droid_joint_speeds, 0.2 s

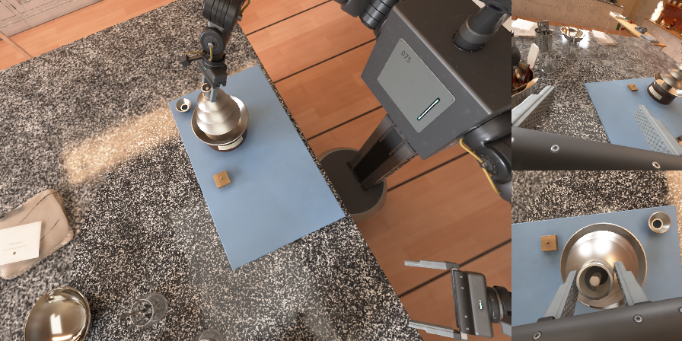R joints 119 41 -116 93 -66 6 -45, 637 -334 309, 37 5 -93, 13 -99 0, 48. L joints -19 67 65 135 -68 11 -77, 421 432 405, 80 -47 -38, -48 -87 7, 110. Torso joints 889. Camera 655 245 1031, -6 -33 -94, -91 41 -8

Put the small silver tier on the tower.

[0.00, 0.00, 0.00, 0.00, 0.00, 0.00, 0.00, 0.42, 0.00, 0.00, 0.00, 0.00, 0.00, 0.00, 0.00, 0.00, 0.000]
